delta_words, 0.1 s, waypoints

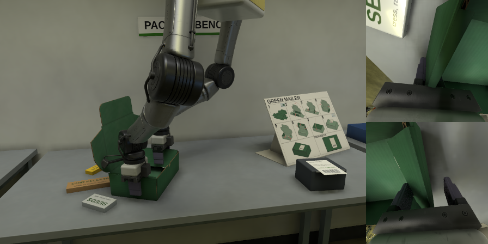R -97 395 1018, 0 100 -1, 26 0 96, 70. L -164 416 784, 0 100 0, 26 0 96, 9. Base. Camera 1245, -1 24 97, 100 3 0

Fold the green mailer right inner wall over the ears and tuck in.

R down 10 near 1 tipaway 0 close 40 L right 2 down 4 away 1 tipaway 0 close 1 B500500500
